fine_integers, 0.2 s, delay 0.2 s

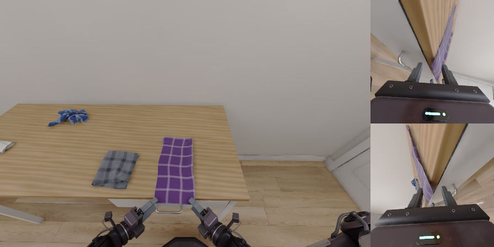R 302 -35 823, 73 60 -34, -27 -22 -94, 48. L 303 133 823, 71 -61 -34, 26 -22 94, 50. Base. Head 0 45. Camera 134 1 1478, 71 0 -71, 0 -100 0
30171,-3456,82337,-17783,8416,-5877,4813,30348,13310,82316,17806,8213,5714,5009,0,0,0,-17,7859

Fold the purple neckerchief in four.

31434,-2933,82561,-17816,8351,-5819,3813,31562,12090,82475,17863,8211,5731,4011,-10,-3,-1,-6,7856
